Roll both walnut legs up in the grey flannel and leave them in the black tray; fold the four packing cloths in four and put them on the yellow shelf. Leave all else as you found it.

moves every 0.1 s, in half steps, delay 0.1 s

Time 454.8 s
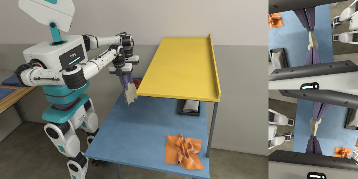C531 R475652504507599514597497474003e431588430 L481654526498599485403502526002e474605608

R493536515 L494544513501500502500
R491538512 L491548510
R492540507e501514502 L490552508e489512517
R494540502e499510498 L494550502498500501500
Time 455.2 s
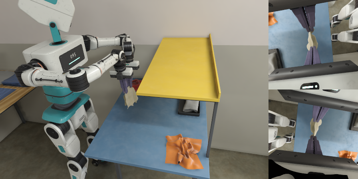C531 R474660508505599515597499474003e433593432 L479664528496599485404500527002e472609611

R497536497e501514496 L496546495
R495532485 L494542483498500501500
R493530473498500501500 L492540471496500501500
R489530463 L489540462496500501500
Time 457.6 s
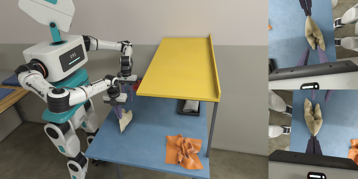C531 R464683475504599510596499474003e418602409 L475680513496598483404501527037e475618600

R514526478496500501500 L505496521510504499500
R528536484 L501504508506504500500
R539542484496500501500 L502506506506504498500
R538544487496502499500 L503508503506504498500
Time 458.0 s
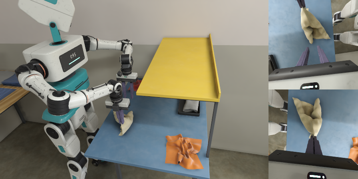C531 R468690469502600508597500474003e417604408 L476678520497600492404500529037e475616600

R535540490496502499500 L503506501504504499500
R533536491496500499500 L500504500502504499500
R531532491 L499504498502504499500
R528530495497500499500 L501504497504502499500
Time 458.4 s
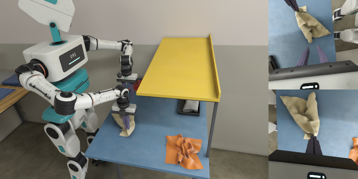C531 R475698467501600505596500474003e421609414 L477680520498600495405500532037e475616599

R524526496497500499500 L501502497504502499500
R516520497498500501500 L501502497
R510512499
R506506500e504496505
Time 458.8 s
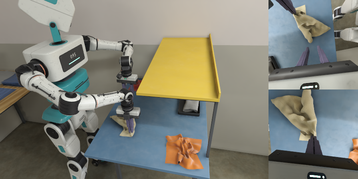C531 R480704466501600504596500474003e423613418 L477680519499600497406500533037e476616597

hold
hold
hold
R500500500498500501533
hold
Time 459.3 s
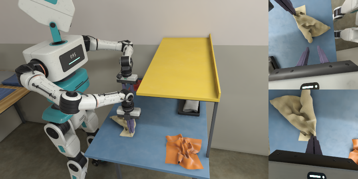C531 R480704466501600504596500474003e424612419 L477680519499600497406500533037e476616597

R500500500500500500500
hold
hold
hold
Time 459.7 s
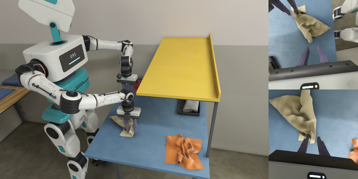C531 R480704466501600503596500474036e424612419 L477680519499600497406500533037e476616597

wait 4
R500498500
hold
hold
hold
R500496500498500501500
R499490498
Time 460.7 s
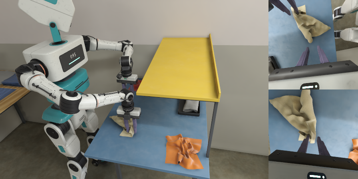C531 R480704466501600504596500474036e424612419 L477680519499600497406500533037e476616597

R499480498
R497464499
R494452500500500500503
R488454502
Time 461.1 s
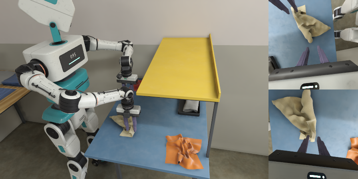C531 R480701465501600503596500474036e424610418 L477680519499600497406500533037e476616597

R482462504
R469466509499500503500
R456470513497500503500
R448474516496500501500e491476486
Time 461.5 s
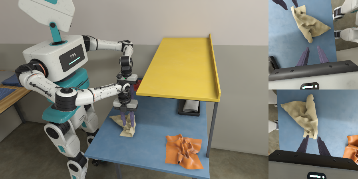C531 R477691466501600503596499474039e422605414 L477680519499600496406500533037e476616597

R446480517496500501500e492478488
R456486513
R470492511
R483496506
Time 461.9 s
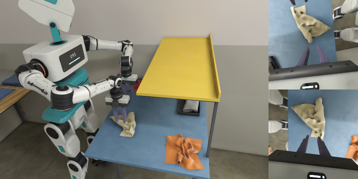C531 R465686470501600500596499474039e420601412 L477680519499600496406500533037e476616597

hold
hold
hold
R503502501500494500497 L495502498500496500500
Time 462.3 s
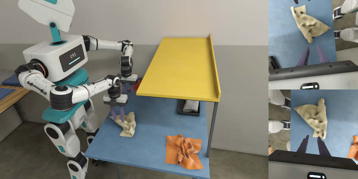C531 R463685470500600500596500474039e420601411 L477680519499600497406500533037e476616597

R503504501500488500500 L490506495500490500500e502498493
R503508501500482500500 L483510493502484499500
R503508503500478500500 L480510492502480499500
R505508502500474500500 L476512491500476500500
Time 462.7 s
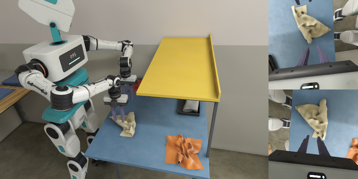C531 R463686471500600500598500482036e420601412 L475681518499600497404500526037e476616596

R505510502500472500500 L475512490500474500500
R506510504500472500500 L473514490503474501500
R506510504500470500500 L473514490503474501500
R507510502500470500500 L473514488500474500500
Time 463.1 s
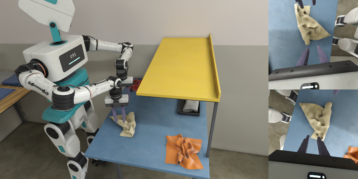C531 R464688471500600500600500502036e421602413 L469684516500600498400500508037e476619593

R507510502500472500500 L473512488500474500500
R505508502500472500500 L475512490500474500500
R505508502500470500500e505496507 L475512490500474500500
R506510504500470500500 L473514490503474501500
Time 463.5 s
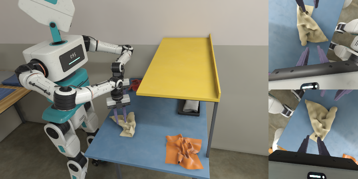C531 R466690472500600500598500521036e422603414 L464687514500600498400500490037e476623589

R506508504500472500500 L473514490503476501500
R505510502500472500500 L475514490500476500500
R505510502499472498500 L473514490500474500500
R505510502500472500500 L473512490500474500500
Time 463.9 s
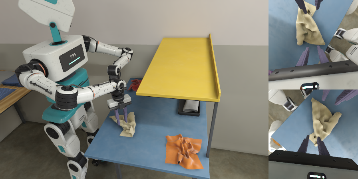C531 R467692473499600500589501545036e423604416 L458690512500600499405500469037e475627585

R505508502500472500500 L473512490502474499500
R505508502500474500500 L475512490503476501500
R505508502500476500500 L480512490501480502500
R505506502500482500500 L485508495500484500500
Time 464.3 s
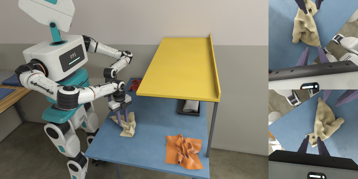C531 R468694473500600499579501561036e424605417 L453692510500600500412500453037e474631581

R503504501500488500500 L489506498500488500500
hold
hold
hold
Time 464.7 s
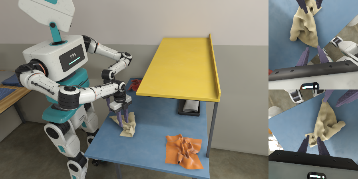C531 R468695473499600499571501570036e424605418 L450694509500600500418500443037e473633580

R499500498502506499500 L500496500500502500500
R501500496502512499500 L503494501497506499500
R500500494500518500500 L505490502495508498500
R502500493500524500500 L506488506495510498500
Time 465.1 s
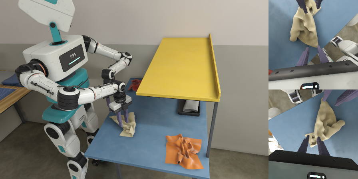C531 R469695473500600500574500567036e424606417 L450693509500600500417500445037e473633580

R501500491500528500500e499492496 L507486508495510498500
R500502489500528500500e499494496 L509484507495512498500e507482519
R500502489500528500500 L511484507495512498500
R499504492500530500500 L512484509495512498500
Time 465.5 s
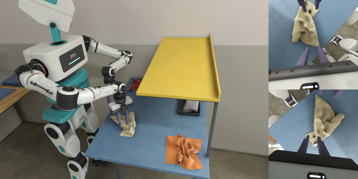C531 R469695471500600500585500553036e423605416 L451691510502600496413499451037e474630584

R501504491499530498500 L512484511495512498500
R501504491499530498500 L514486510495512498500
R501504491500530500500 L514486510495512498500
R500504494500530500500 L514486510495512498500
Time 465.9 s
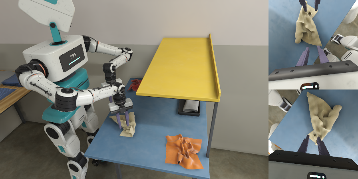C531 R469696469501600500595499530036e422606414 L454687512503600491408499460037e474627590

R500506494500530500500 L514486510495512498500
R499506492500530500500 L515486512495510498500
R501506491500530500500 L517484511493510498500
R502508493500528500500 L517484511493512498500
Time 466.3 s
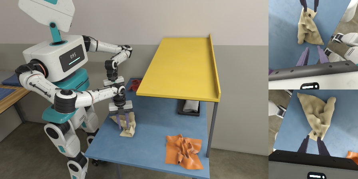C531 R469697468501600500600499508036e421607414 L457684515504599487405500468037e474624596

R500508494500524500500 L517486511490516497500
R500510494500520500500 L517486511489520498500
R500512494500516500500e500500500 L519486512485522499500
R500516494500512500500 L521486512482522498500
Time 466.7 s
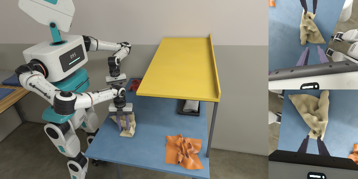C531 R469699466501600500599499489036e420609413 L461681517504598479402500480037e472621605

R501520496500512500500 L521486512482522498500
R501524496500512500500 L523486511482524498500
R501524496500510500500 L524486513483522500500
R501520497500508500500 L521488512485518499500
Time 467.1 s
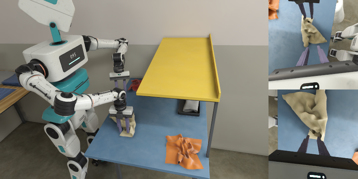C531 R469703465500600500598500479036e420610413 L466677520500594466400499497037e465617618

R501516497500506500500 L516492509489514500500
R499512498500506500500 L511494507493510498500
L505496502496506499500
hold
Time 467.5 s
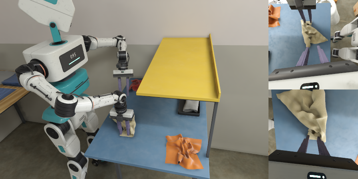C531 R469707464500600500597500474036e420613414 L469675522497591458400500509037e461614624

hold
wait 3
L498502501
hold
hold
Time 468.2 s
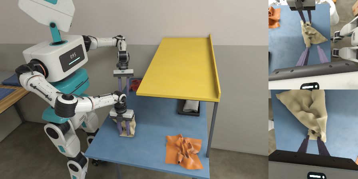C531 R469707464500600500596500474036e420613414 L469675522496590458400500510037e461614625

hold
R502504499
R502510499
R500514500
R500516500
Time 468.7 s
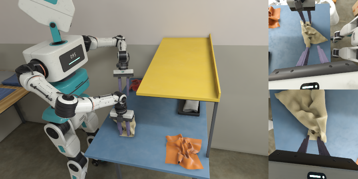C531 R469708464500600500596500474036e420613414 L469675522496590458400500510037e460614625

R500514500
R498514501
hold
R497510499
hold
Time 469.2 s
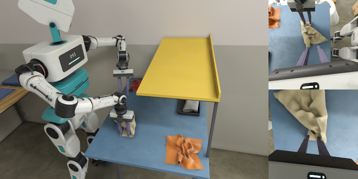C531 R469709464501600500596499474036e420614414 L469675522496590458400500510037e460614625

hold
R498508501501500502496
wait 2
R498510501 L500500500
R497510499
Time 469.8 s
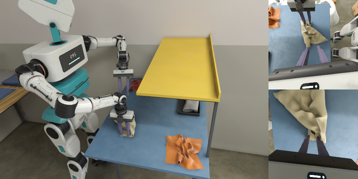C531 R470709464501600500596499474032e420614414 L469675522496590458400500510037e460614625

hold
hold
hold
hold
hold
R497508499
hold
hold
R497510499
hold
hold
hold
hold
hold
hold
R497508499
hold
R497510499
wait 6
R497508499
hold
R497510499
hold
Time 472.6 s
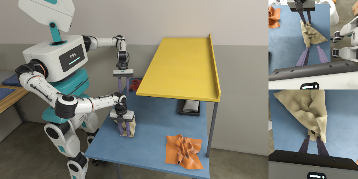C531 R470709464501600500596499474032e420614414 L469675522496590458400500510037e460614625

hold
hold
hold
hold
hold
R497508499
hold
R497510499
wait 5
R497508499
hold
R497510499
hold
R497510499498500501495
hold
R497508499
